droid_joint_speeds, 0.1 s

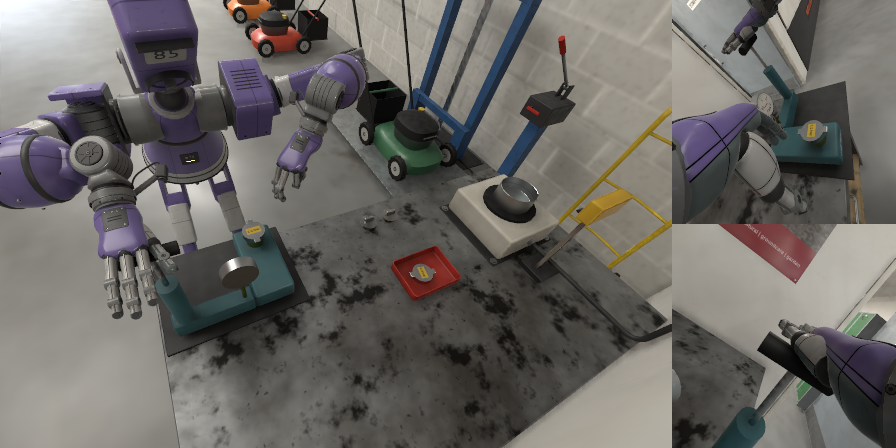R joints 139 48 -87 123 -134 80 -102, 575 -119 249, 46 1 -89, 89 0 46, 31, tips 58 102 75, 27 144 97, 4 153 102, -17 145 97. L joints 11 106 44 126 123 -63 -11, 393 203 215, 0 0 -100, -55 84 0, 81, tips 15 1 125, 24 -94 126, 6 -94 126, -10 -40 66. Torso joints 356. Camera 931 -7 753, -54 36 -76, 44 89 10

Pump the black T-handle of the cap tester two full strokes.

[-0.13, 0.01, -0.07, 0.05, -0.17, -0.03, 0.09, 0.68, -0.010, -0.006, 0.002, 0.000, 0.000, 0.000, 0.000, 0.000, 0.000, 0.000, 0.000, 0.000, 0.00, -0.02, 0.00, 0.00, 0.00, -0.01, -0.01, 0.16, 0.000, 0.000, 0.000, 0.000, 0.000, 0.000, 0.000, 0.000, 0.000, 0.000, 0.000, 0.000, 0.000]
